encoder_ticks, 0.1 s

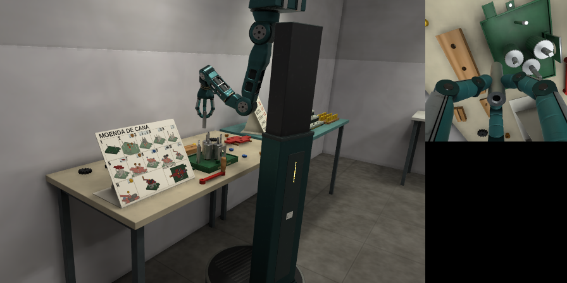R joints -24 4 127 -34 -104 -137, 392 74 246, 0 1 -100, -81 58 0, 14, tips 0 -15 152, 14 8 151, -13 8 152. Torso joints 839. Base. Camera -955 1130 576, 74 -62 -27, -63 -78 4
1775,2089,3491,1656,861,491,14,0,-15,152,14,8,151,-13,8,152,839,0,0,2048

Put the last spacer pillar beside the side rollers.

1806,2039,3553,1613,814,528,17,0,12,135,-16,-11,127,18,-11,126,839,0,0,2048
